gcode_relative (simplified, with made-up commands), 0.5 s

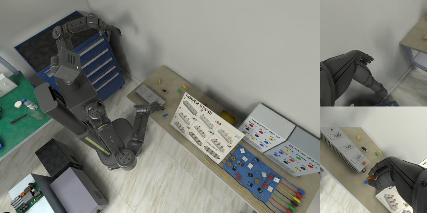R 394 -277 132, 0 0 -100, 94 35 0, 7, tips 12 30 104, 20 50 105, 5 49 105, -9 36 47, -18 35 42. L 448 330 313, 0 0 -100, -100 0 0, 81, tips 13 10 103, 18 -89 104, 3 -90 105, -11 -90 102, -24 -88 86. Base. Camera 178 -792 1211, 21 42 -88, 83 -56 -7

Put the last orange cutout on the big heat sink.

T1 G91 G1 X11.9 Y98.6 Z-12.1 A0.4 B-0.2 C19.1 S0.0
T1 M100 (index) 0.5 0.4 1.0
T2 G91 G1 X0.1 Y-0.2 Z0.0
